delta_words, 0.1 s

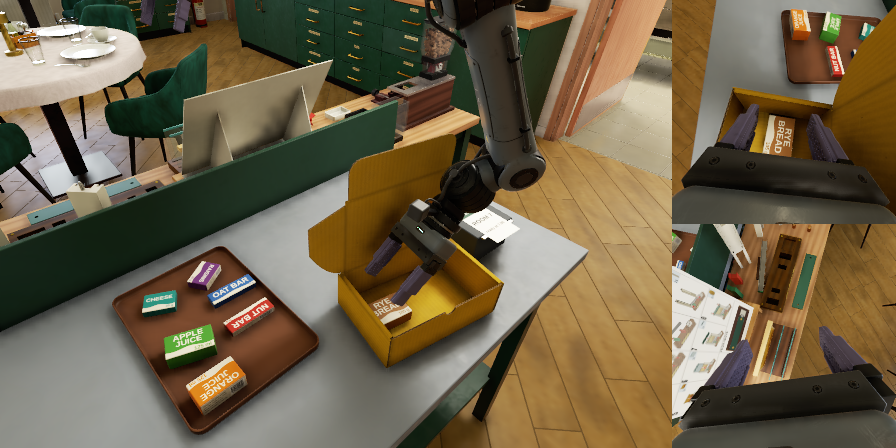R -435 260 1129, -26 86 -43, -91 -6 42, 94. L 88 522 489, -61 71 -35, -49 0 87, 68. Base. Camera 628, 0 63 78, 100 0 0

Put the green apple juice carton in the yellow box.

R left 1 L left 35 up 11 near 25 tipaway 1 ccw 1 tipright 2 B500500500
